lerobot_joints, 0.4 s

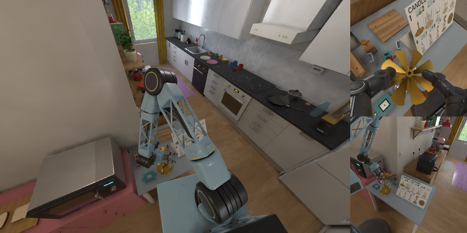R joints -14 58 32 136 73 -64 87, 469 179 324, 46 -38 -81, -58 -81 5, 52, tips 0 -38 176, 30 121 160, 0 37 178, -30 122 159. Torso joints 886. Base. Camera 17 184 1237, 66 -17 -73, -25 -97 0
{"j1.pos": -14.0, "j2.pos": 57.8, "j3.pos": 31.8, "j4.pos": 136.4, "j5.pos": 73.1, "j6.pos": -64.5, "j7.pos": 86.8, "grip.pos": 34, "thumb_x.pos": 0.0, "thumb_y.pos": -37.9, "thumb_z.pos": 176.0, "index_x.pos": 30.3, "index_y.pos": 121.0, "index_z.pos": 159.8, "middle_x.pos": 0.0, "middle_y.pos": 37.5, "middle_z.pos": 177.8, "ring_x.pos": -30.3, "ring_y.pos": 122.0, "ring_z.pos": 159.5, "t1.pos": 885.9, "forward.pos": 0.0, "left.pos": 0.0, "turn_left.pos": 0.0}

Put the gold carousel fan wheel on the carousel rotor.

{"j1.pos": -13.9, "j2.pos": 57.5, "j3.pos": 31.9, "j4.pos": 136.6, "j5.pos": 73.4, "j6.pos": -64.4, "j7.pos": 86.6, "grip.pos": 39, "thumb_x.pos": 0.0, "thumb_y.pos": -43.2, "thumb_z.pos": 175.9, "index_x.pos": 30.3, "index_y.pos": 124.5, "index_z.pos": 156.8, "middle_x.pos": 0.0, "middle_y.pos": 40.5, "middle_z.pos": 177.8, "ring_x.pos": -30.3, "ring_y.pos": 124.0, "ring_z.pos": 157.4, "t1.pos": 886.0, "forward.pos": 0.1, "left.pos": 0.0, "turn_left.pos": 0.0}
